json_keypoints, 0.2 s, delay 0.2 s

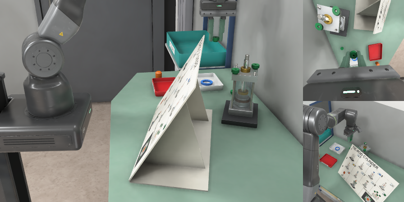R 607 121 240, 0 0 -100, -100 4 0, 21. Base. Camera 373 -956 531, 1 90 -44, 100 -2 -2
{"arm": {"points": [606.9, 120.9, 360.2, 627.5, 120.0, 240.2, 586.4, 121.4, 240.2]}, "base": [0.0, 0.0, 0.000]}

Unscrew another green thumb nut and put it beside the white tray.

{"arm": {"points": [562.9, 189.1, 270.2, 569.6, 182.1, 150.2, 555.6, 196.4, 150.2]}, "base": [0.1, 0.1, 0.000]}
